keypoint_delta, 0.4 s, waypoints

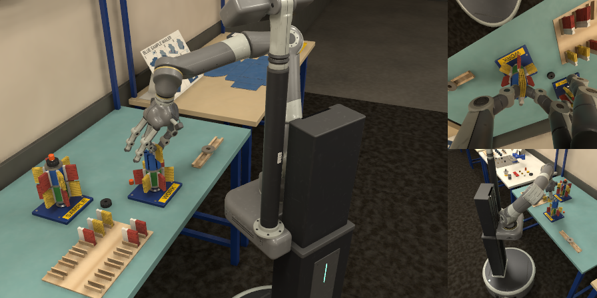R -230 761 1305, -21 97 10, -77 -10 -63, 3, tips 0 -15 175, 30 95 176, 0 12 177, -30 95 176. Base. Camera 986, 0 51 86, 100 1 0

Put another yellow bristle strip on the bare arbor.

R501510500496499496503500502t500519491i500501499m500470484r500500500
